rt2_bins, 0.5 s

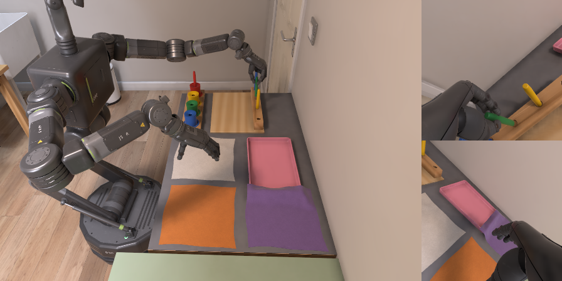R 531 -262 211, 0 0 -100, 97 26 0, 96, tips 15 -12 123, 21 106 124, 4 106 125, -13 107 122, -28 104 102. L 711 323 152, 0 0 -100, -100 0 0, 4, tips 15 -35 124, 24 -54 126, 6 -55 126, -10 -41 57, -22 -41 52. Base. Camera 696 -934 891, -13 73 -67, 99 14 -4

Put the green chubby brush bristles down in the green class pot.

0 128 128 128 128 128 128 0 128 128 128 128 128 128 128 128 128 128 128 128 128 128 128 128 128 159 127 130 128 255 128 128 128 128 128 128 128 128 128 128 126 128 128 127 127 128 128 128
